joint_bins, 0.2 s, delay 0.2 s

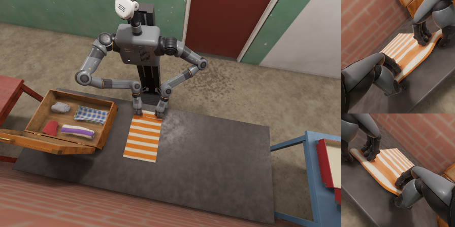R joints 71 40 -116 126 3 -80 123, 409 13 781, 17 3 -99, 98 14 17, 34, tips 16 22 123, 26 72 125, 6 72 125, -15 72 121. L joints -10 59 -42 134 -5 -49 55, 414 165 780, 14 -4 -99, -95 29 -15, 33, tips 17 -22 123, 26 -72 125, 6 -72 125, -15 -72 121. Torso joints 619. Base. Camera 928 271 1999, -39 -1 -92, -8 100 3

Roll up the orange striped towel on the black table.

128 128 128 128 128 128 128 91 128 128 128 128 128 128 128 128 128 128 128 128 128 128 128 128 128 128 128 91 128 128 128 128 128 128 128 127 128 128 128 128 128 128 128 128
